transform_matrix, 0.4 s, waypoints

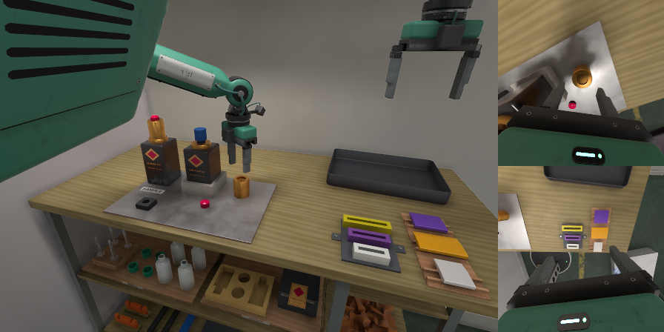R 462 -518 1141, 0 0 -100, 0 -100 0, 110. L 585 -130 913, -1 1 -100, -73 -68 0, 63. Base. Camera -83 -240 1223, 90 11 -42, 12 -99 -1
right matrix: 1.000 0.001 -0.002 0.462 0.001 -1.000 0.002 -0.518 -0.002 -0.002 -1.000 1.141; gripper: 0.110
left matrix: 0.684 -0.730 -0.005 0.585 -0.729 -0.684 0.005 -0.130 -0.007 0.000 -1.000 0.913; gripper: 0.063
base: 0.000 0.000 0.000

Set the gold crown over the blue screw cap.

right matrix: 1.000 0.001 -0.003 0.462 0.001 -1.000 0.002 -0.518 -0.003 -0.002 -1.000 1.141
left matrix: 0.714 -0.701 -0.006 0.586 -0.701 -0.714 0.003 -0.134 -0.006 0.002 -1.000 0.845
